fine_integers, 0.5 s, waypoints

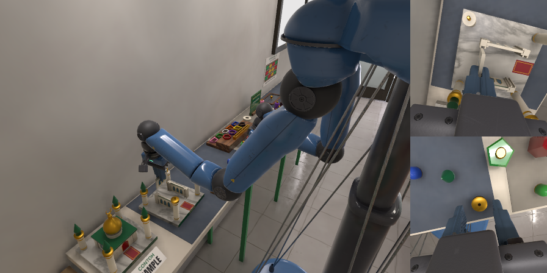R 377 -288 57, 16 -1 -99, -6 -100 0, 43. L 564 174 121, 2 -17 -99, -100 -10 -1, 4. Base. Camera -12 735 754, 48 -72 -50, -84 -55 -1
37748,-28796,5745,31203,-956,2532,4271,56394,17447,12061,22416,-20304,1986,381,0,0,0

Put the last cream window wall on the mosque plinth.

37691,-28811,5378,31205,-956,2534,4271,56344,17523,10874,22001,-20665,1899,0,5,3,1
